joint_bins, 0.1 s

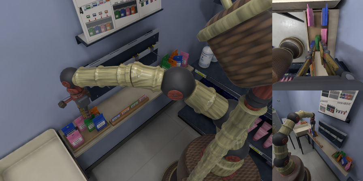R joints -58 21 27 57 0 74 123, 400 586 147, 0 0 -100, 91 42 0, 15. Torso joints 23. Base. Camera -162 465 935, 62 -16 -77, -29 -96 -3

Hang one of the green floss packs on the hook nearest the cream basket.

128 128 129 129 128 126 128 1 128 128 128 128
